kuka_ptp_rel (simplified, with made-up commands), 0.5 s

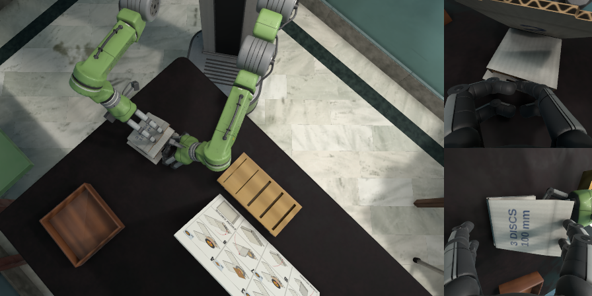R joints 11 -2 81 31 70 -127 -24, 585 -186 938, 19 39 -90, 38 81 43, 126, tips 19 -81 143, 18 82 142, -18 81 142, -18 -81 143. L joints -11 44 22 17 78 -100 27, 627 -100 862, -10 -73 -68, -99 15 0, 0, tips 1 0 147, 18 -11 108, -18 -11 108, -18 11 108. Torso joints 677. Base. Camera 810 118 1951, -19 -3 -98, -18 98 1

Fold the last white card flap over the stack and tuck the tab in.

R: PTP_REL {A1 -4.83, A2 3.87, A3 -1.89, A4 -2.21, A5 -6.90, A6 -1.59, A7 3.62}
L: PTP_REL {A1 0.08, A2 -1.47, A3 2.34, A4 0.30, A5 0.40, A6 -1.10, A7 1.27}
L: SET_thumb({thumb_x -1.0, thumb_y -0.1, thumb_z -0.9})
